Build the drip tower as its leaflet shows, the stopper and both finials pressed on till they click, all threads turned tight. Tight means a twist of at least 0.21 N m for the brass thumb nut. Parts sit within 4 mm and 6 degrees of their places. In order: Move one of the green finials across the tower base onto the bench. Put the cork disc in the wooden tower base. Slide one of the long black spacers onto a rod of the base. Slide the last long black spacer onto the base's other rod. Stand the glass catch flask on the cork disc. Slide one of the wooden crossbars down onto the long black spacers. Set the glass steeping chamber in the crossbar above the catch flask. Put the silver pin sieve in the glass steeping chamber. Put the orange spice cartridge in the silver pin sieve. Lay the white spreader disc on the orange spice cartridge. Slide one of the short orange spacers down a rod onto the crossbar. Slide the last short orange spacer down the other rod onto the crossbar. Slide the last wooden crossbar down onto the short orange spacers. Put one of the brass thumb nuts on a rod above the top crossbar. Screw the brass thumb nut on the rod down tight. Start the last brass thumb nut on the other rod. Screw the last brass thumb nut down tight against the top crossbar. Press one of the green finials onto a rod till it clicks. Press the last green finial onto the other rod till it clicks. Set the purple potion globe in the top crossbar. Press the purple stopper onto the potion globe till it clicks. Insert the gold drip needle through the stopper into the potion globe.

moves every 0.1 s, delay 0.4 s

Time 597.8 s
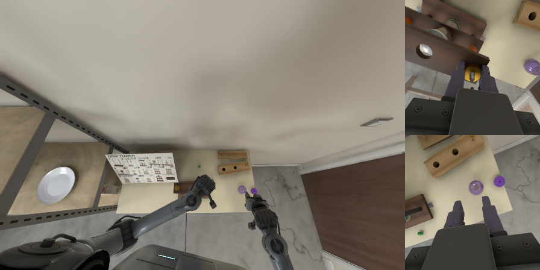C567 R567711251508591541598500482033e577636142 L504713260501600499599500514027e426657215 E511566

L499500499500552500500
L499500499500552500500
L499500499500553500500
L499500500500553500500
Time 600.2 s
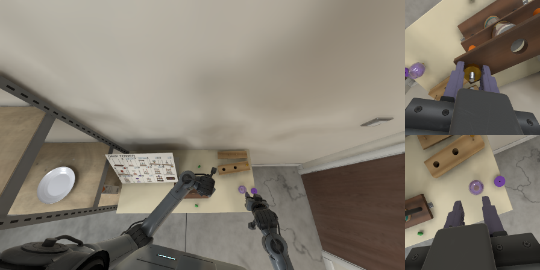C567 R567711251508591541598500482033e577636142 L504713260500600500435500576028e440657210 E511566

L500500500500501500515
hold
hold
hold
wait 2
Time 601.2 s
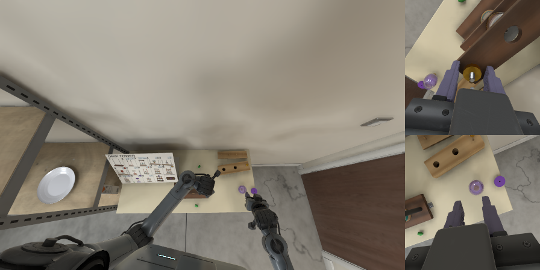C567 R567712251508591541598500482033e577636142 L504714260500600500443500582043e441657210 E511566

L493488487500483501500
L492498482500481500500
L491506479500481500500
L491510480500481500500
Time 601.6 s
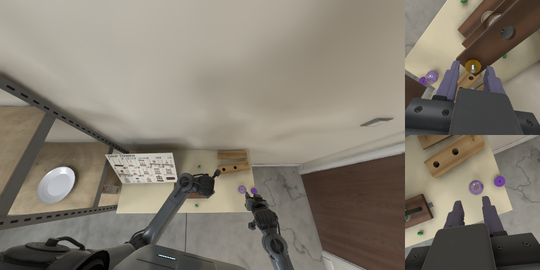C567 R567712251508591541598500482033e577636142 L503705258500600500436500577043e445655200 E511566

L493512481500481500500
L493514481500481500500
L493516482500481500500
L494517483500481500500
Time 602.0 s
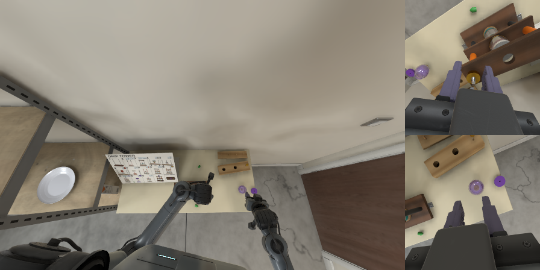C567 R567712251508591541598500482033e577636142 L500706251500600501419500559037e439654197 E511566

L494517484500481500500
L495517485500481499500
L495518486499481499500
L495520487499481500500
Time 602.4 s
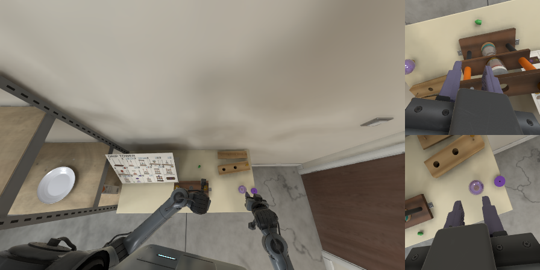C567 R567712251508591541598500482033e577636142 L497713241499600501404499529037e423655202 E511566

L495521487500482500500
L495521490500482500500
L495521491500481500500
L496522491500481499500
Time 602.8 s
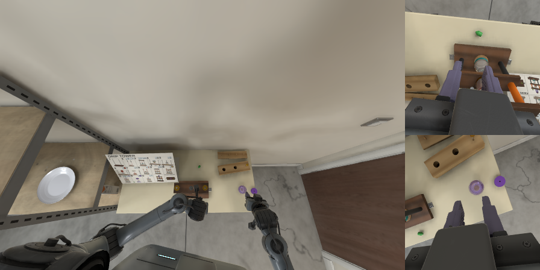C567 R567712251508591541598500482033e577636142 L495720236499600500400499504037e415654208 E511566

L496523494500481499500
L496523496500481500500
L497523497500481500500
L498523498500481499500
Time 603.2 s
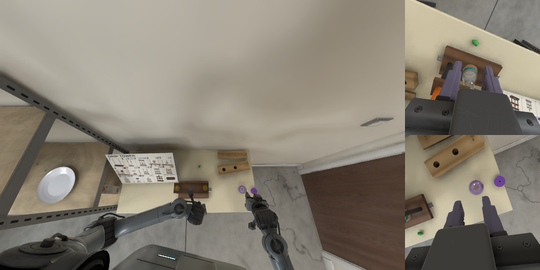C567 R567712251508591541598500482033e577636142 L493729231499600500403499475037e409653217 E511566

L498524500500482499500
L498524502500482500500
L498523503500481500500
L499523504500481500500
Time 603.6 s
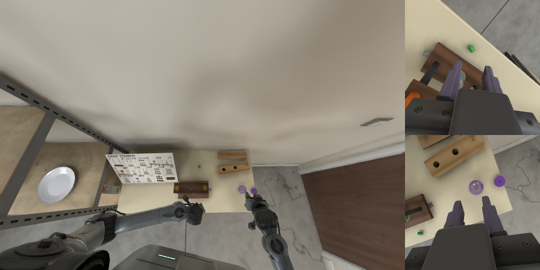C567 R567712251508591541598500482033e577636142 L491740229499600500414499448037e408653221 E511566

L499523504500481500500
L499523504500481500500
L500523504500482500500
L500521503501483500500
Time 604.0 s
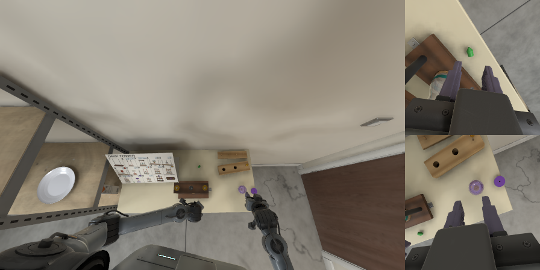C567 R567712251508591541598500482033e577636142 L490752231500600500435500424037e412654219 E511566

L500515502501488500500
L499506500500495499500
hold
L499500500500500500500
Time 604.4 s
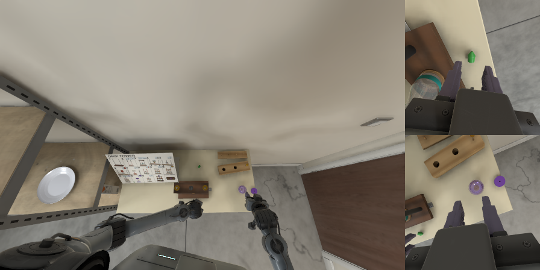C567 R567711251508591541598500482033e577636142 L490762232499600500459500409037e418655216 E511566

hold
L501500500
L500505500
L500513500
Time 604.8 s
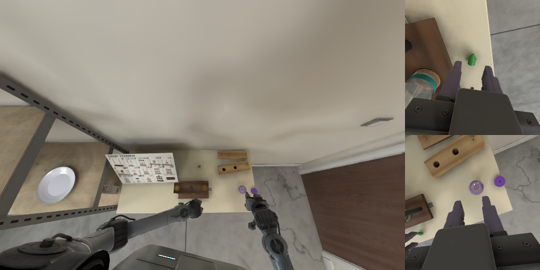C567 R567712251508591541598500482033e577636142 L490764232500600500463500407037e418656216 E511566

L501519500500501500500
L502522500
L500520501
L500514500
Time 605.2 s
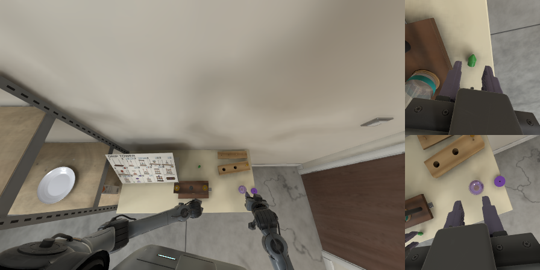C567 R567712251508591541598500482033e577636142 L490766232500600500463500407037e420656216 E511566

L500508500
L500503500
hold
L500500500500500500463
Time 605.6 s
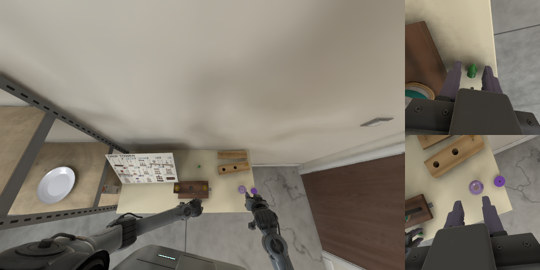C567 R567712251508591541598500482033e577636142 L490775233500600500462500407037e427657218 E511566

hold
hold
hold
hold
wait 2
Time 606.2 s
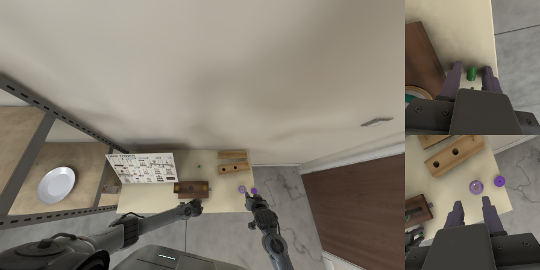C567 R567712251508591541598500482033e577636142 L490776233500600500462500407037e427657218 E511566

hold
L501489499499499498500
L501477499498498496500e477497488
L498471498497495491500e467495482
L498468497495493487500
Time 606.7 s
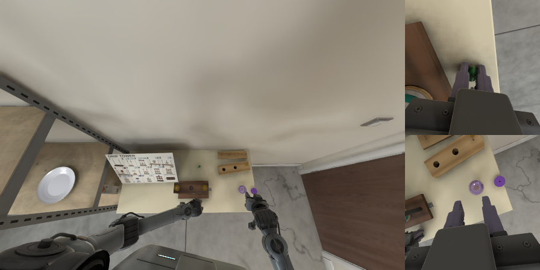C567 R567712251508591541598500482033e577636142 L490776233500600500462500407016e427657218 E511566

L495466498495492485500
L494467499495491484500
L493467498496492483500
L492466498496492483500
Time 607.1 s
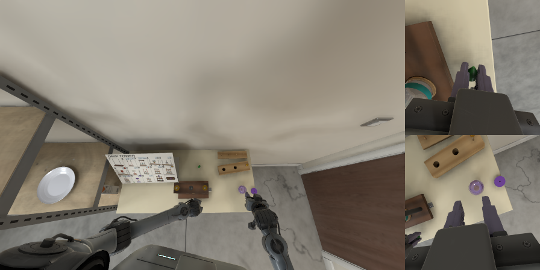C567 R567712251508591541598500482033e577636142 L490765232510599497467500405016e415655211 E511566

L491467500497492483500
L490467501497492483500
L489467502497492483500
L489467503498492483500
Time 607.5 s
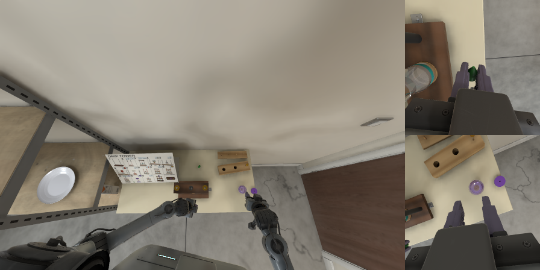C567 R567711251508591541598500482033e577636142 L488752231531595493478500403016e404650204 E511566

L489467505499492483500
L489467508499491483500
L488467511499491483500
L488468512500492483500
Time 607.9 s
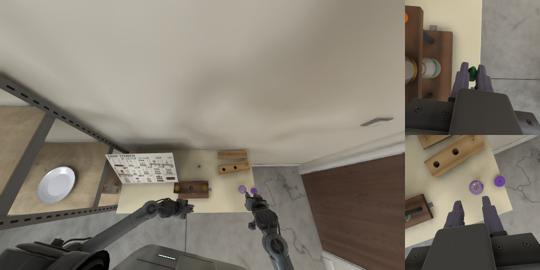C567 R567711251508591541598500482033e577636142 L484738232554584495490500401016e390642198 E511566

L488469515501492483500
L488469517502492482500
L488470520502492482500
L487472522503491483500
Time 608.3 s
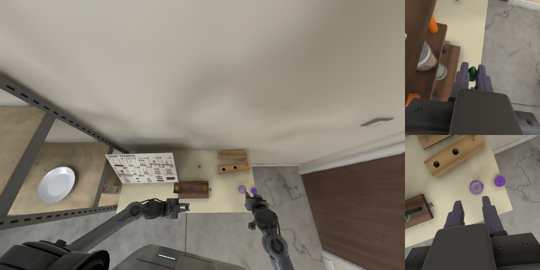C567 R567711251508591541598500482033e577636142 L479723235573568502503500400016e379633195 E511566

L487475525503491483500
L487477527503492483500
L487481529504492484500
L487488529505492485500
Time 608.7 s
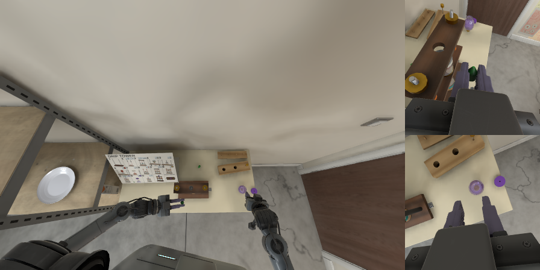C567 R567711251508591541598500482033e577636142 L474710242587547512514500401016e373626193 E511566

L491500521503493488500
L496509512502496492500
L499508504501498496500
hold
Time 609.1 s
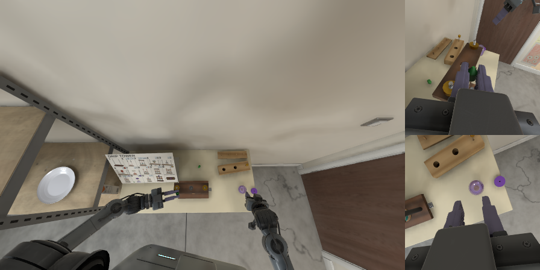C567 R567711251508591541598500482033e577636142 L468699255594521527528500404016e374627193 E511566

L500501500
hold
L500501500
L500504500501500500500
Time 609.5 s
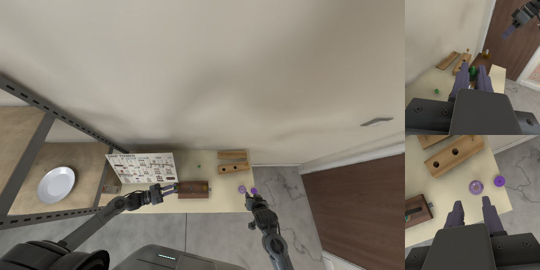C567 R567711251508591541598500482033e577636142 L466701260594510533533500406016e377630194 E511566

L500508500501500499500
L500509500
L500507500
L500506500
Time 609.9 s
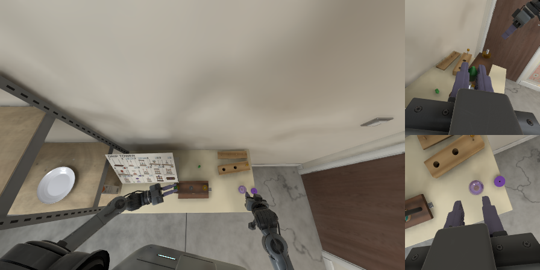C567 R567711251508591541598500482033e577636142 L466701260594510533533500406016e377631194 E511566

L500505500
L500503500
hold
hold
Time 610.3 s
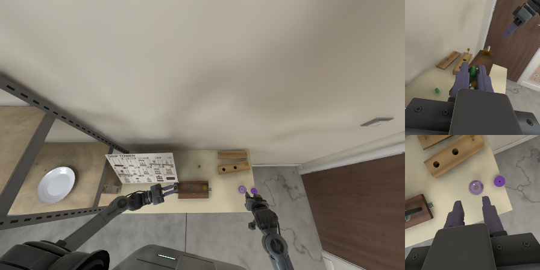C567 R567711251508591541598500482033e577636142 L466705260594509533533500406016e379633196 E511566

L500503500
L500505500
L500507500
L500510500
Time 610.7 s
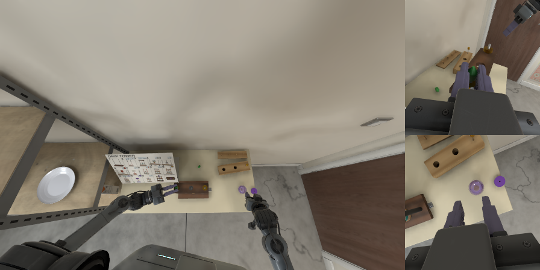C567 R567711251508591541598500482033e577636142 L466706260594509533533500406016e379633196 E511566

hold
hold
hold
L500506500
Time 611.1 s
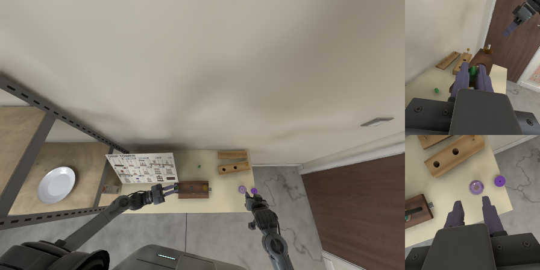C567 R567712251508591541598500482033e577636142 L466706260594507533533500405016e379634197 E511566

L500503500
L500501500
L500499500
hold
hold
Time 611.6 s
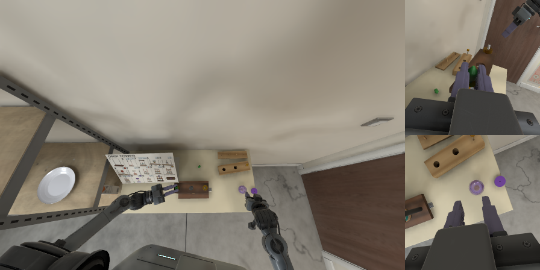C567 R567712251508591541598500482033e577636142 L466707260594507533533500405016e380634198 E511566

L500498500500500500515
hold
hold
hold
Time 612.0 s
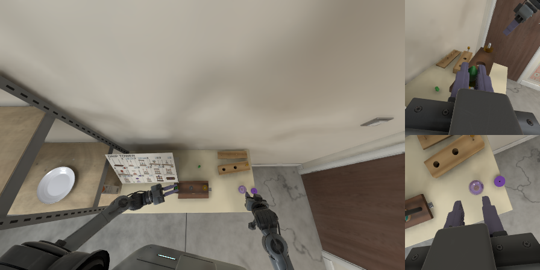C567 R567711251508591541598500482033e577636142 L466707260594510533533500406016e379633197 E511566

L498501499
L488500496
L478498493501500500507
L476498497505500504500
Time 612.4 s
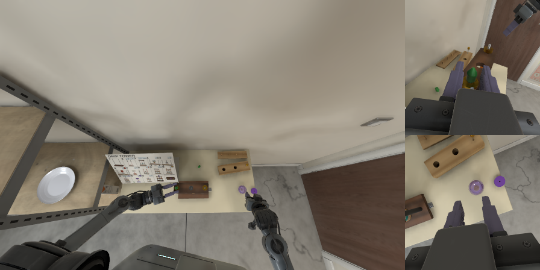C567 R567711251508591541598500482033e577636142 L466706260594510533533500406031e379633196 E511566

L480498503508500508500
L486498511511501511500
L490499517513502513500
L494501520513502513500
